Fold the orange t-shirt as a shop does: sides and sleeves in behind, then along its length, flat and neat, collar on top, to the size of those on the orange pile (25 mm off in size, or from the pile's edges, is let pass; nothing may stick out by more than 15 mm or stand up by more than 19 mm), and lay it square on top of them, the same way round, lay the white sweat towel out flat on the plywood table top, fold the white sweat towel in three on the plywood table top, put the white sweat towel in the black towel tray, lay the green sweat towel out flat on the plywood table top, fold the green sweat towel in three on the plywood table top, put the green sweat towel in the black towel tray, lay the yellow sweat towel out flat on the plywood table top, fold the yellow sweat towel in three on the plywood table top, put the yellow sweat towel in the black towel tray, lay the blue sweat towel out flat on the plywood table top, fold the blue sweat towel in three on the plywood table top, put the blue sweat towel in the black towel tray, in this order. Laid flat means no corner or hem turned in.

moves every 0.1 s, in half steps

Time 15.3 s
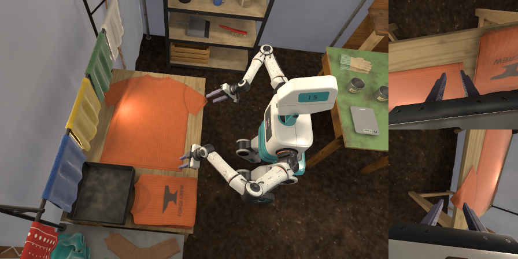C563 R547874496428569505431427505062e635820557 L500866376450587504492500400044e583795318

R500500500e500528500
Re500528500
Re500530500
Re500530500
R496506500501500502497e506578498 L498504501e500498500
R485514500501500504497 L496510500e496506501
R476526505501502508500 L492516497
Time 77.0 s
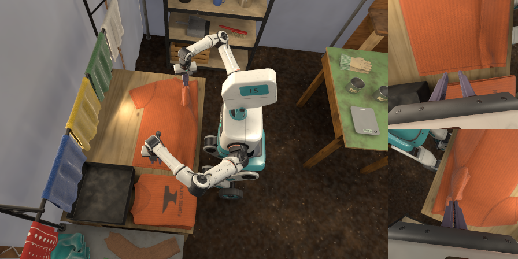C563 R505838500505600500402505480004e554790550 L466857373500600500600500493033e521787323

R546458492500516494500
R547464494500516494500
R547470494500514494500
R547476494502512495500e521488504
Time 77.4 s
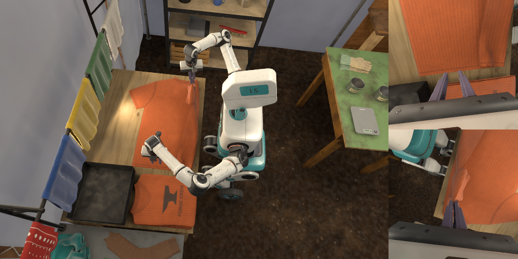C563 R515831498509600499401508491004e557788551 L466857373500600500600500493033e521787323

R547482494502512495500e523488504
R548484496500512496500
R546486497500510496500
R546486497500510496500
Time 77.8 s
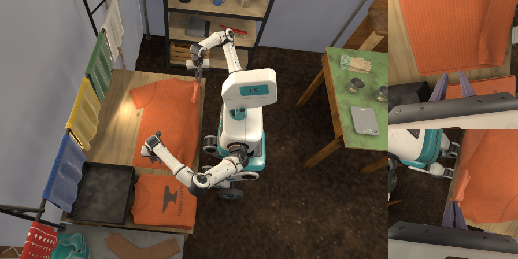C563 R524828498511599499401511499004e562786552 L466857373500600500600500493033e521787323

R543490495500510496500
R542494496500508496500
R537496496501508497500
R533496497501506497500
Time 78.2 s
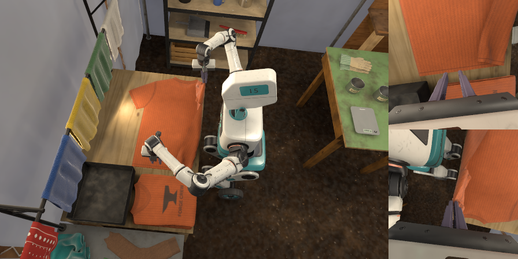C563 R534826497513599499401513506004e566787554 L466857373500600500600500493033e521787323

R521498498499504498500
hold
R500500500
hold
hold
